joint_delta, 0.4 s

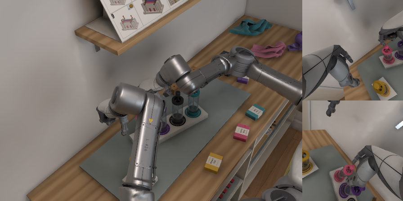R joints 94 26 -58 94 64 -89 65, 662 117 265, 0 1 -100, 94 34 0, 35, tips 13 16 134, 16 87 135, 7 47 78, -11 43 70. L joints 85 77 -47 111 83 -89 50, 638 304 345, 0 0 -100, -100 8 0, 41, tips 12 -12 134, 16 -90 136, 7 -47 80, -11 -43 71. Torso joints 646. Base. Camera 93 701 1084, 50 -52 -69, -76 -64 -6

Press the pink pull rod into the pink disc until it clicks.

R515499524622525418606503t500498500i500502500m500500501r500500500 L499500499500499500500501t500500500i499500500m499500499r500500500 B500500500
